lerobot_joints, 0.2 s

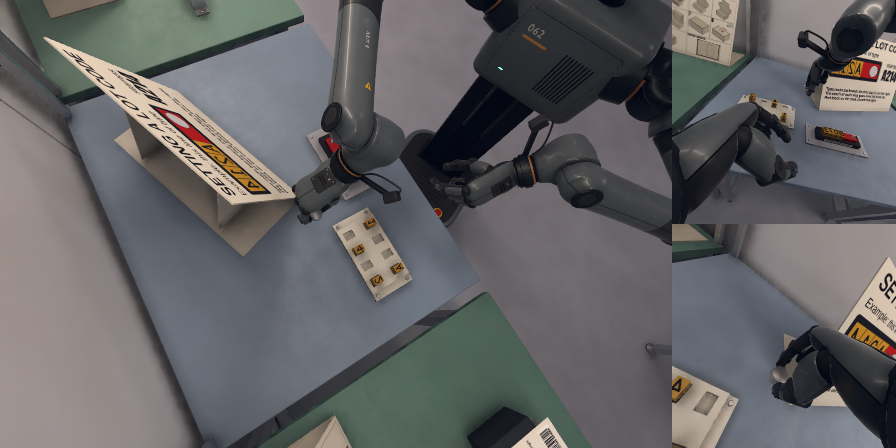R joints 100 61 -97 76 -103 66 -111, 694 -220 85, 0 -1 -100, 88 -47 1, 10, tips 15 28 123, 25 65 125, 6 44 64, -13 42 57. L joints 62 65 -50 122 -109 51 -88, 467 -45 121, -11 -72 -68, -99 1 15, 17, tips 16 -23 123, 26 -70 125, 6 -44 75, -13 -40 66. Torso joints 553. Base. Camera 879 -118 715, -29 -8 -95, -58 80 11
{"right_j1.pos": 100.1, "right_j2.pos": 60.6, "right_j3.pos": -97.2, "right_j4.pos": 75.6, "right_j5.pos": -103.3, "right_j6.pos": 66.0, "right_j7.pos": -110.9, "right_grip.pos": 11, "right_thumb_x.pos": 15.3, "right_thumb_y.pos": 27.8, "right_thumb_z.pos": 123.3, "right_index_x.pos": 25.1, "right_index_y.pos": 65.0, "right_index_z.pos": 125.0, "right_middle_x.pos": 5.6, "right_middle_y.pos": 44.3, "right_middle_z.pos": 64.4, "right_ring_x.pos": -13.5, "right_ring_y.pos": 42.0, "right_ring_z.pos": 57.0, "left_j1.pos": 61.5, "left_j2.pos": 65.0, "left_j3.pos": -50.2, "left_j4.pos": 122.1, "left_j5.pos": -109.4, "left_j6.pos": 51.0, "left_j7.pos": -87.6, "left_grip.pos": 17, "left_thumb_x.pos": 16.3, "left_thumb_y.pos": -23.4, "left_thumb_z.pos": 123.3, "left_index_x.pos": 25.6, "left_index_y.pos": -69.7, "left_index_z.pos": 125.0, "left_middle_x.pos": 5.6, "left_middle_y.pos": -43.6, "left_middle_z.pos": 74.5, "left_ring_x.pos": -13.1, "left_ring_y.pos": -40.1, "left_ring_z.pos": 66.4, "t1.pos": 553.0, "forward.pos": 0.0, "left.pos": 0.0, "turn_left.pos": 0.0}

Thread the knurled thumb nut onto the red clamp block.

{"right_j1.pos": 100.6, "right_j2.pos": 73.2, "right_j3.pos": -97.8, "right_j4.pos": 90.2, "right_j5.pos": -103.4, "right_j6.pos": 62.5, "right_j7.pos": -115.0, "right_grip.pos": 0, "right_thumb_x.pos": 18.9, "right_thumb_y.pos": 43.7, "right_thumb_z.pos": 119.3, "right_index_x.pos": 24.1, "right_index_y.pos": 49.6, "right_index_z.pos": 120.0, "right_middle_x.pos": 5.6, "right_middle_y.pos": 44.4, "right_middle_z.pos": 64.4, "right_ring_x.pos": -13.2, "right_ring_y.pos": 41.3, "right_ring_z.pos": 57.5, "left_j1.pos": 61.6, "left_j2.pos": 65.0, "left_j3.pos": -50.2, "left_j4.pos": 122.1, "left_j5.pos": -109.4, "left_j6.pos": 51.2, "left_j7.pos": -87.6, "left_grip.pos": 18, "left_thumb_x.pos": 16.4, "left_thumb_y.pos": -23.3, "left_thumb_z.pos": 123.4, "left_index_x.pos": 25.5, "left_index_y.pos": -69.7, "left_index_z.pos": 125.0, "left_middle_x.pos": 5.6, "left_middle_y.pos": -43.8, "left_middle_z.pos": 74.2, "left_ring_x.pos": -13.2, "left_ring_y.pos": -40.2, "left_ring_z.pos": 66.1, "t1.pos": 552.6, "forward.pos": 0.1, "left.pos": 0.0, "turn_left.pos": 0.0}
